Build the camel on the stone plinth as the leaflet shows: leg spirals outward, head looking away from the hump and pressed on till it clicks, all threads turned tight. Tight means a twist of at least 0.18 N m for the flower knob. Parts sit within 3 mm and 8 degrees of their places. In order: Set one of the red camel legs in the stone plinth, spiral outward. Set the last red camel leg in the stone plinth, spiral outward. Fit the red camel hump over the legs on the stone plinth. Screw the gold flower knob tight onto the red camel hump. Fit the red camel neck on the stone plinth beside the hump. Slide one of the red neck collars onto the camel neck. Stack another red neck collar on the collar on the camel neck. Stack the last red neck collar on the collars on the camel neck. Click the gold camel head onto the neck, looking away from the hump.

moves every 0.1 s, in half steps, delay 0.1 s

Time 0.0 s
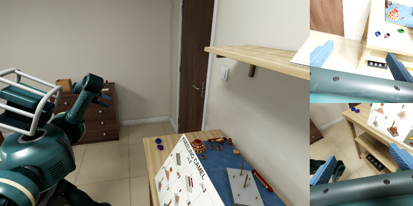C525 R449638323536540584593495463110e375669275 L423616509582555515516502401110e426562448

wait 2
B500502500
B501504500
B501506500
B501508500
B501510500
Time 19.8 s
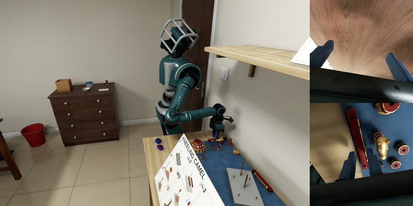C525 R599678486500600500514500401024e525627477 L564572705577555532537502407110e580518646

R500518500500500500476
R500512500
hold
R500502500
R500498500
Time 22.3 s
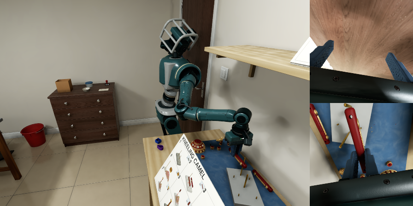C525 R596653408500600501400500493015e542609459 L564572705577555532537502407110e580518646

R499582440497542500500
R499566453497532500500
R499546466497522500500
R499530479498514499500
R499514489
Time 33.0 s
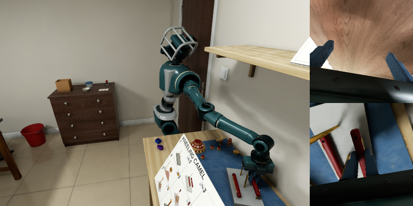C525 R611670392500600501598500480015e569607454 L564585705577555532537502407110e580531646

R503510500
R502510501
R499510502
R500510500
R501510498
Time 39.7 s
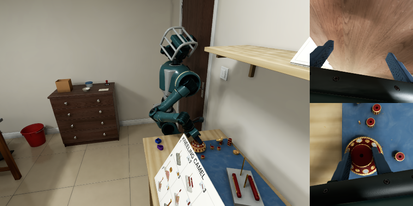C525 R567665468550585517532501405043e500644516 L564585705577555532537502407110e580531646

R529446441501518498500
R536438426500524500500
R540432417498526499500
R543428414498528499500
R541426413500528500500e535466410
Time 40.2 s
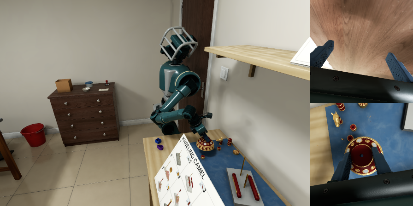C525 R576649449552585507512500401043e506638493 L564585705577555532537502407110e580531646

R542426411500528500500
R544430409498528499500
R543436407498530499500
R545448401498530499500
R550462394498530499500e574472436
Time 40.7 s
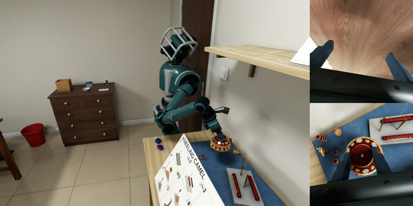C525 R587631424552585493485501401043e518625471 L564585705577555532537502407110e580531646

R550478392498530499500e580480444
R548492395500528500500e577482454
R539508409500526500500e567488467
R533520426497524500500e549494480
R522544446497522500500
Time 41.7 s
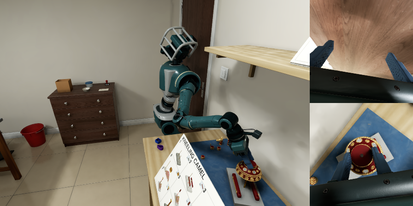C525 R603644390546585473449500414043e537626462 L564585705577555532537502407110e580531646

R497518500
hold
hold
hold
R502500501
R503504502
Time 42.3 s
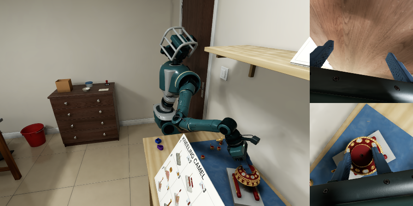C525 R603648390546585473449500414043e537627462 L564585705577555532537502407110e580531646

R502508504
R500510503
R500508500
R500508500
R500510500
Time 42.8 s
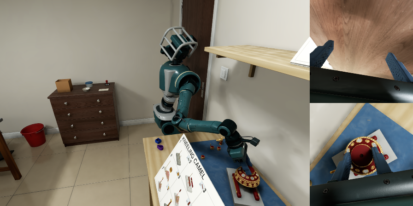C525 R603650390546585473449500414043e536628463 L564585705577555532537502407110e580531646

R500510500
R500510500
R499510502
R499510502
R500510500
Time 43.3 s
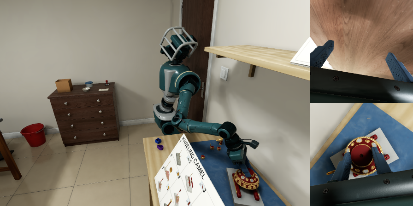C525 R603654391546585473449500414043e536629464 L564585705577555532537502407110e580531646

R500510500
R500510500
R500508500
R500508500
R500510500
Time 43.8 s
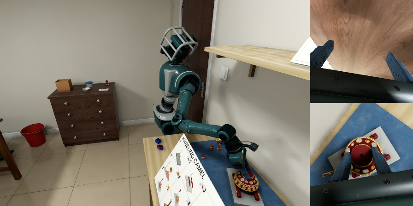C525 R603657390546585473449500414043e536630464 L564585705577555532537502407110e580531646

R500510500
R500510500
R499510502
R499510502
R500508500
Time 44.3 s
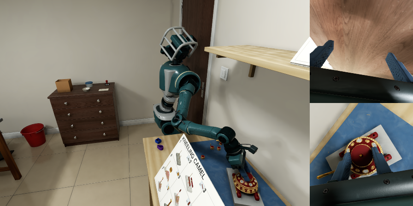C525 R603660391546585473449500414043e536631465 L564585705577555532537502407110e580531646

R500506500
hold
hold
hold
R498502499500500500510
hold
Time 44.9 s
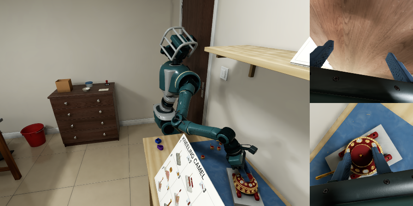C525 R603660391545585473449499414043e536631465 L564585705577555532537502407110e580531646

R500502500
hold
R499496502
R492482504
R485462509
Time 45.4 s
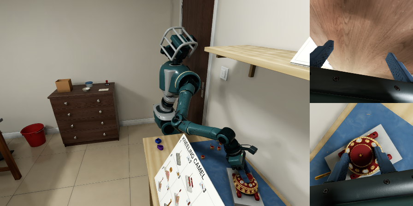C525 R603660391545585473449499414053e535631465 L564585705577555532537502407110e580531646

R488442516501496498500e491490498
R492430519501492498497e497486495
R502432527500486500500
R510442539500484500500
R518462558498482499500
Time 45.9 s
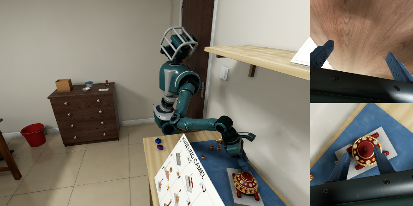C525 R601644396548585477456500410050e533627464 L564585705577555532537502407110e580531646

R523484577498482499500
R527508595501480498500
R531524603501476498500
R531546603500474497500
R530562598500474497500
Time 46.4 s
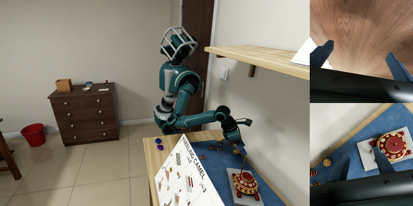C525 R608643419553584485474500404050e528634471 L564585705577555532537502407110e580531646

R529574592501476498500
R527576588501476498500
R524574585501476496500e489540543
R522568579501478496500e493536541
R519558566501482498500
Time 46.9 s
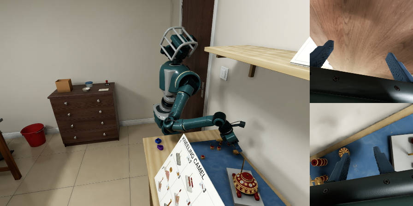C525 R616663443557582497496500400050e524645482 L564585705577555532537502407110e580531646

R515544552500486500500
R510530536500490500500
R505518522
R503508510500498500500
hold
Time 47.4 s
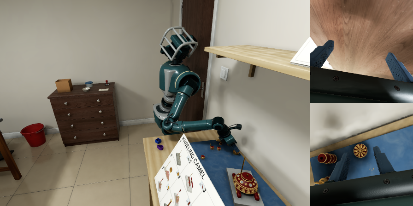C525 R619672454557582503505500400050e523647485 L564585705577555532537502407110e580531646

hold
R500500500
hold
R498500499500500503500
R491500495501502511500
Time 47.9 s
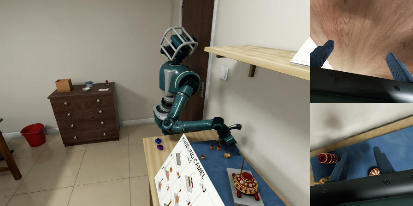C525 R619672454557582503506500400050e523647485 L564585705577555532537502407110e580531646

R482498491501506524500
R476496486501508534500
R471496485501510541500
R465496483500512548500
R465494483500512548500
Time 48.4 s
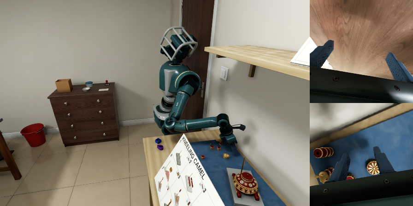C525 R613671451532595501498501400050e528638473 L564585705577555532537502407110e580531646

R470492486501510541500
R477494490501508531500
R483496492501504521500
R491498495500502513500
R496498499501502506500
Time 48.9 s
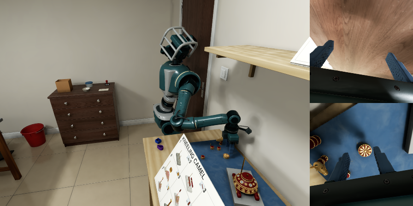C525 R606670448502600500491500400050e534631465 L564585705577555532537502407110e580531646

hold
R500500500500500500500
hold
R498508499
R494522498
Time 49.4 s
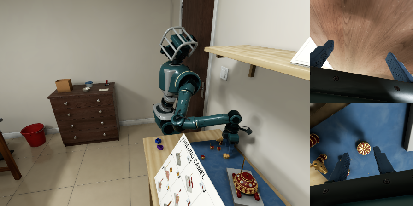C525 R606670448500600500490500400050e534630465 L564585705577555532537502407110e580531646

R491538495
R489546494e492516514
R491546495
R497536498
R500524500500500500460
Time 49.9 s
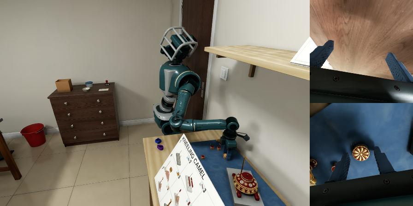C525 R603681447500600500490500400050e532634468 L564585705577555532537502407110e580531646

R500510500500500500460
R500502500500500500460
R500500500500500500461
hold
hold
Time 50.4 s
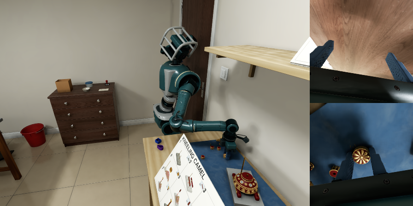C525 R603682447500600500490500400032e532634468 L564585705577555532537502407110e580531646

R500492500
R500474497
R500456490
R500446474
R499436459
R499424443
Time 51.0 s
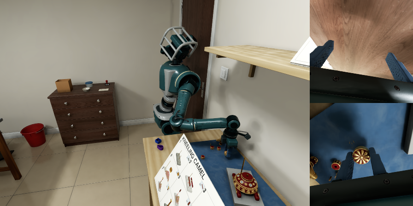C525 R603672443500600500490500400032e534630465 L564585705577555532537502407110e580531646

R498416435
R499410430
R499410428
R500418423
R500434416
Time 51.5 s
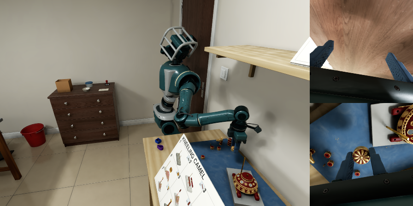C525 R603649425500600501490501401032e543619457 L564585705577555532537502407110e580531646

R499456405497500500500
R498484399
R500512403
R500534416
R500550436
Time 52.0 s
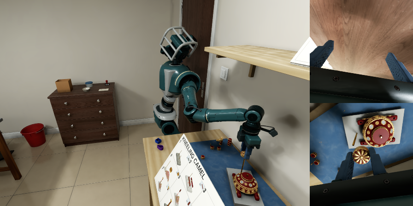C525 R603643400500600501490501401032e556607453 L564585705577555532537502407110e580531646

R500552454
R498540470
R499526482
R499512492498500499500
R500504497
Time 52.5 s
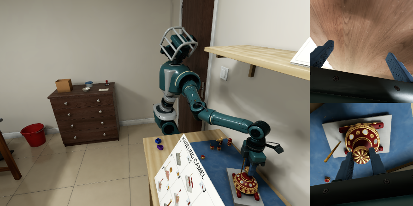C525 R602653391500600500490500400032e560605452 L564585705577555532537502407110e580531646

hold
hold
hold
R500506500
R499510502
R499510502
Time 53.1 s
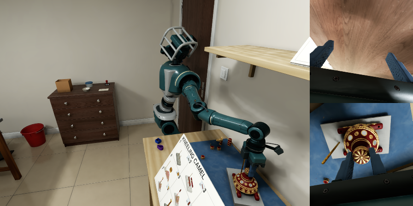C525 R602654391500600500490500400032e560606452 L564585705577555532537502407110e580531646

R500510500
R500512500
R500510500
R498510499
R500510500
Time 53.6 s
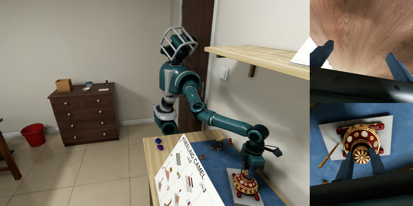C525 R602657391500600500490500400032e560607453 L564585705577555532537502407110e580531646

R500512500
R500510500
R500500500
hold
hold
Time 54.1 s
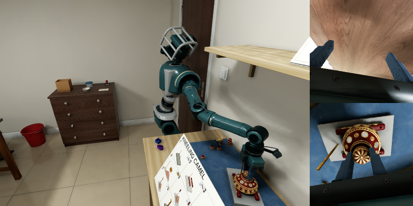C525 R602658391500600500490500400032e560607453 L564585705577555532537502407110e580531646

hold
hold
hold
R498500499500522500500
R498500499500548500500
R500500500502576501500
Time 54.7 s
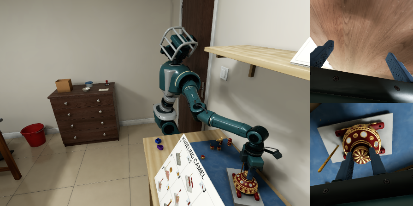C525 R602658391500600500473500404032e560607453 L564585705577555532537502407110e580531646

R500500500503596500500
R500500500503606500500
R500500500503610500500
R500500500503610500500
R500500500503608500500
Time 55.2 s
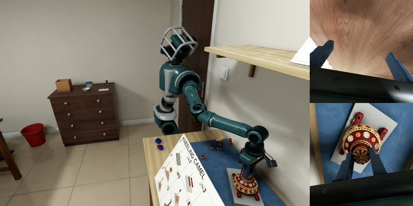C525 R602658391499600499405499468032e560609453 L564585705577555532537502407110e580531646

R501500498504608498500
R501500498502610497500
R500500497501610498500
R500500497501608498500
R500500497501610498500
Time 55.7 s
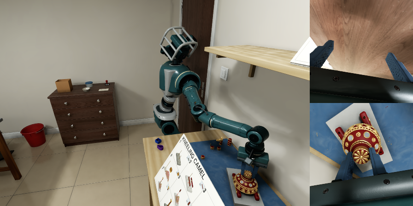C525 R602658391500600500423500564032e561610453 L564585705577555532537502407110e580531646

R500500497503610500500
R500500497503610500500
R500500497502608501500
R500500497502608501500
R500500497503604500500e512510504
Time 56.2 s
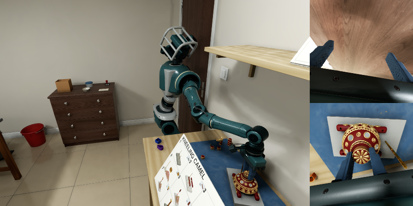C525 R602658391500600499514501599032e562612454 L564585705577555532537502407110e580531646

R500500497503586500500
R500500497503562500500
R500500497501534498500
hold
hold
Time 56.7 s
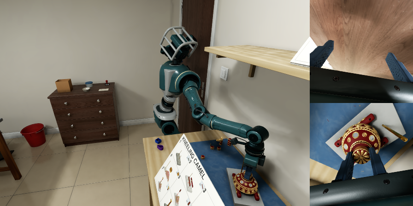C525 R602658391499600500559501581032e563613454 L564585705577555532537502407110e580531646

R500500500500500500500
hold
hold
hold
R498500499500500500511
hold
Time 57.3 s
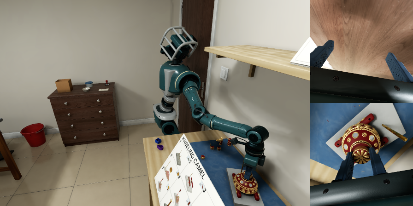C525 R602658391499600499559501581037e563613454 L564585705577555532537502407110e580531646

hold
hold
R502500501500498500500
R501500498501480498500
R498500496501458498500
R498500496500428500500
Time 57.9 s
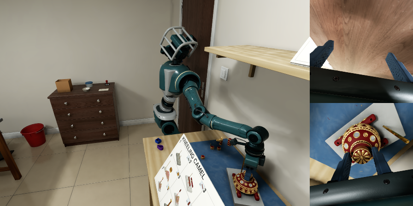C525 R602658391500600500546500589043e564613454 L564585705577555532537502407110e580531646

R498500499497400500500
R500500500497386500500
R500500500498384499500
R500500500498384499500
R500500500497384500500
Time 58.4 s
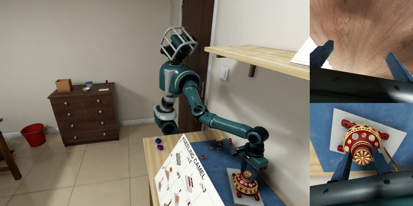C525 R602658390500600500449500586043e562610453 L564585705577555532537502407110e580531646

R500500500497382500500
R500500500498382499500
R500500500498382499500
R500500500497384500500
R500500500497384500500
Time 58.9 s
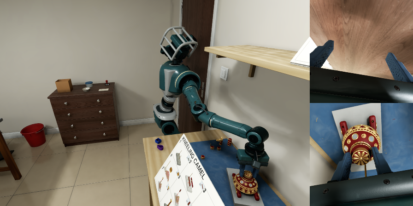C525 R602658390500600500400500494043e561608453 L564585705577555532537502407110e580531646

R500500500498382499500
R500500500498382499500
R500500500497382500500
R500500500498384499500
R500500500498384499500
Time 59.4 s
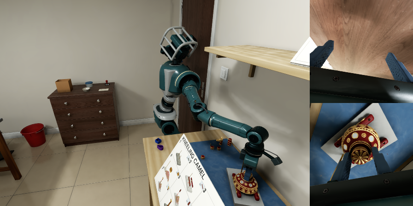C525 R602658390500600500460500408043e560607453 L564585705577555532537502407110e580531646

R500500500497382500500
R500500500497382500500e504508501
R500500500498384499500
R500502500498384499500
R500500500497382500500
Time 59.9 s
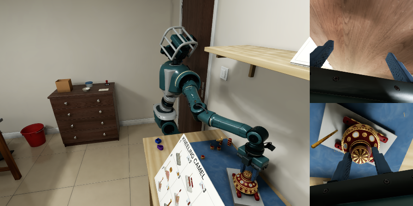C525 R602658390500600500564500423043e560607453 L564585705577555532537502407110e580531646

R500500500497382500500e503504500
R500500500497384500500
R500500500499386502500
R500500500500404500500
R500500500500430500460
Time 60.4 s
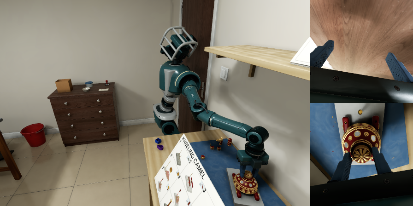C525 R602658390500600500599500515043e560606453 L564585705577555532537502407110e580531646

R500500500500462500460
R500500500500486500460
R498500499500498500465
R497500500500502500500
R497500500500518500500
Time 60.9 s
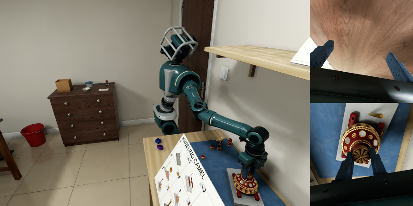C525 R602658390500600500595500532033e561606453 L564585705577555532537502407110e580531646

R497500500500542500500
R497500500500574500500
R497500500502602501500
R497500500503616500500
R498500499503620500500
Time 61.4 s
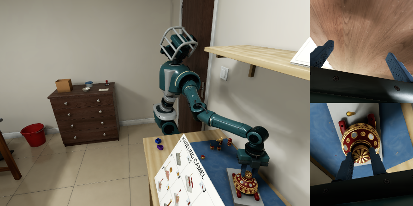C525 R602658390500600500592500461033e560607453 L564585705577555532537502407110e580531646

R498500499503620500500e507510501
R498500499502618501500
R501500498503618502500
R500500497503618500500
R501500496503618500500
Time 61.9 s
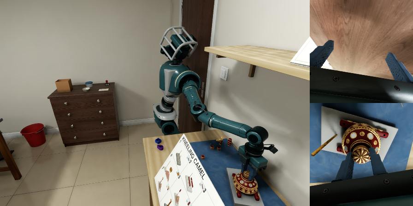C525 R602658391500600500506500400032e561610453 L564585705577555532537502407110e580531646

R501500496503618500500
R501500496502620501500
R501500496502620501500e510508503
R499500494501618498500
R499500494501618498500
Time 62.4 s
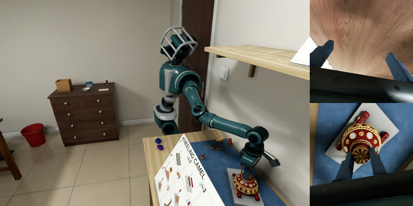C525 R602658391499600500413500450032e562612454 L564585705577555532537502407110e580531646

R498500496501620498500
R498500496501620498500
R497500495503618500500
R497500495503618500500
R495500496502618501500e509512505
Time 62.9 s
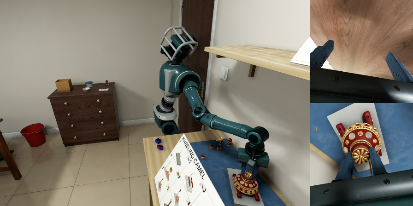C525 R603658391500600501417500555032e564613454 L565585705577555532537502407110e580531646

R495500496502620501500
R494500498502620501500e500502500
R494500498503618502500
R493500499503618502500
R493500499504618501500e501498498
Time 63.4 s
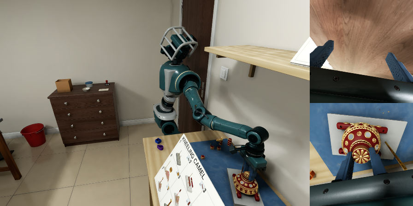C525 R603658390501600499512501599032e565615455 L565585705577555532537502407110e580531646

R493500499504598501500
R494500501504570501500
R494500501504540501500
hold
hold
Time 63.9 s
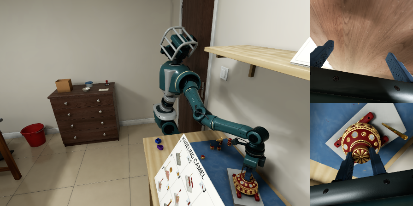C525 R603658390500600499563501578032e566615455 L565585705577555532537502407110e580531646

R500500500500500500500
hold
hold
hold
R497500500500498500511
hold
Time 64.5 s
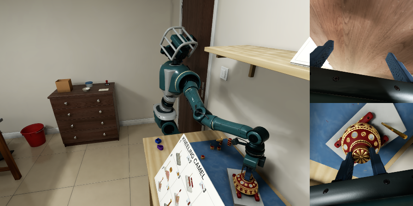C525 R603658390500600499563501577033e565615455 L564585705577555532537502407110e580531646

hold
hold
hold
R499498502501486498500
R495498503502464501500
R493498505500434500500
